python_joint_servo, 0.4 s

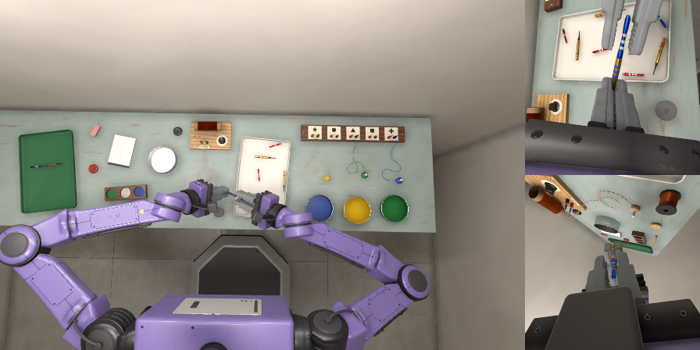R joints 33 62 127 139 -110 -44 166, 401 -30 141, 37 78 -51, -89 15 -42, 16. L joints 93 53 75 131 -98 -45 169, 420 23 117, 27 -60 -75, -89 14 -43, 6. Torso joints 724. Base. Camera 341 -89 1169, 13 -1 -99, 2 -100 1
right.servo_j([0.574, 1.077, 2.218, 2.431, -1.913, -0.771, 2.900])
right.gripper.move(0.016)
left.servo_j([1.621, 0.933, 1.303, 2.281, -1.706, -0.793, 2.955])
left.gripper.move(0.006)
torso.move(0.724)
base.move(0.000, 0.000, 0.000)

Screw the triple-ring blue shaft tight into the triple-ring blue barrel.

right.servo_j([0.573, 1.090, 2.222, 2.442, -1.908, -0.767, 2.901])
left.servo_j([1.612, 0.975, 1.286, 2.273, -1.696, -0.769, 2.892])
left.gripper.move(0.000)
